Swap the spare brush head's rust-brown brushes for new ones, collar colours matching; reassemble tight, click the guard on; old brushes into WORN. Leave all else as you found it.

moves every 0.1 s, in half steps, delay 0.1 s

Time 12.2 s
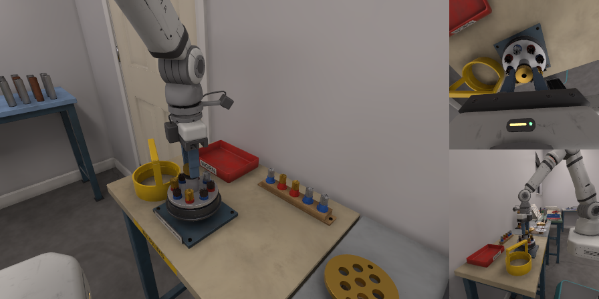C528 R479578372500600500553500415035e454455309

R500498497500382500500
R500498497500382500500
R500498497502382499500
R500498497502380499500
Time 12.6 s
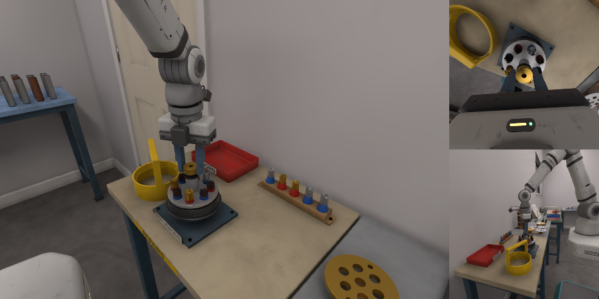C528 R479578372500600500598500481035e454455309

R500498497500380500500
R500498497499380498500
R500498497499382498500
R500498497499382498500
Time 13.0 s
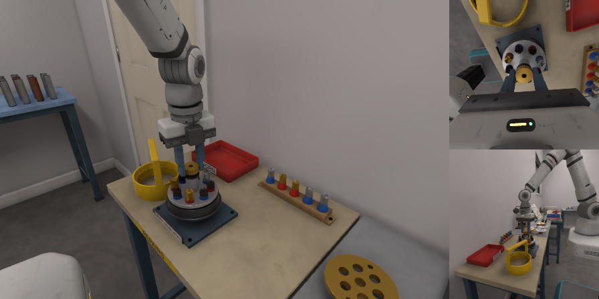C528 R479578372500600500580500560035e454454309

R500498497500382497500
R502496499500380497500
R502496499500380497500
R502496499502380499500
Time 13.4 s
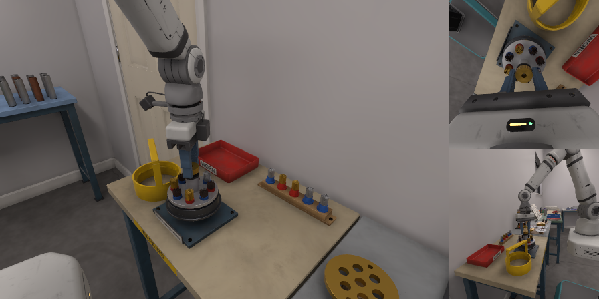C528 R479578372500600500510500599035e454454309

R502494499500382500500
R502494499500382500500
R502494499502388499500
R502494499502426499500
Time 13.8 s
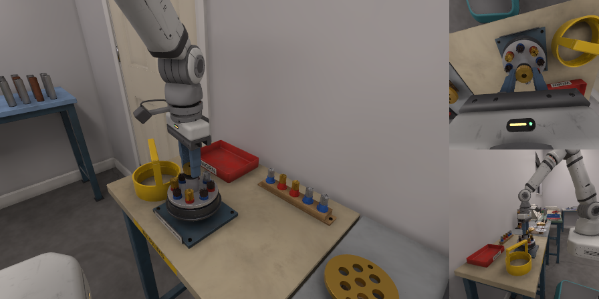C528 R479578372500600500434500575035e454454309

hold
R500494500500496500500
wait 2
R500500500500500500500
hold
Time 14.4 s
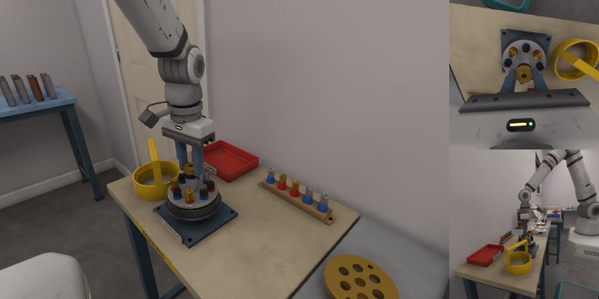C528 R479578372500600500419500558035e454454309

hold
hold
R500496500500510500510
R500496500500524500509
R502496499500558500500
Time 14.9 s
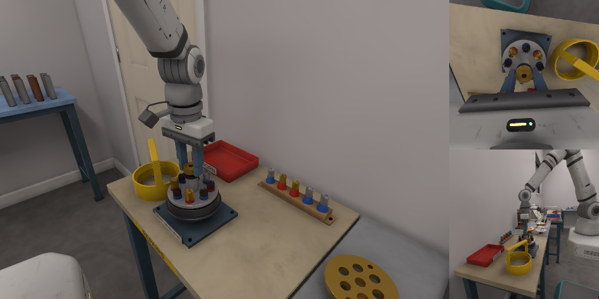C528 R479578372500600500420500560037e454454309

R500498497500592500500
R500500500500614500500
R500500500500618500500
R500500500500618500500
